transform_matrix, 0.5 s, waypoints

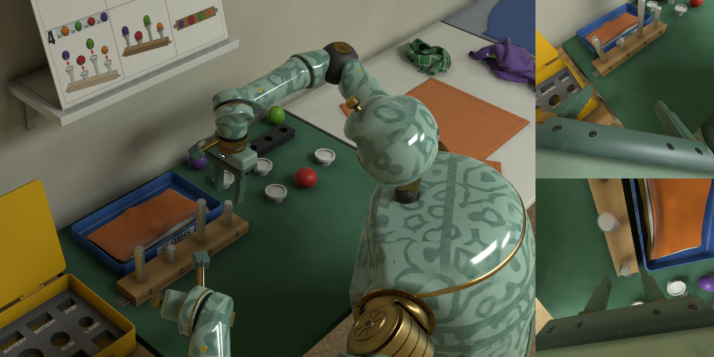R 496 -235 122, 0 0 -100, 88 -47 0, 50. L 469 122 133, 34 -65 -68, -94 -22 -26, 110. Base. Camera 172 1055 1172, 15 -78 -60, -97 -24 7
right matrix: 0.470 0.883 -0.004 0.496 0.883 -0.470 -0.004 -0.235 -0.006 -0.002 -1.000 0.122; gripper: 0.050
left matrix: -0.018 -0.939 0.343 0.469 -0.729 -0.223 -0.648 0.122 0.685 -0.261 -0.680 0.133; gripper: 0.110
base: 0.000 0.000 0.000

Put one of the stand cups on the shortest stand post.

right matrix: 0.470 0.883 -0.012 0.467 0.883 -0.470 0.000 -0.297 -0.005 -0.011 -1.000 0.122; gripper: 0.064
left matrix: -0.017 -0.939 0.343 0.469 -0.729 -0.223 -0.648 0.122 0.685 -0.261 -0.681 0.133
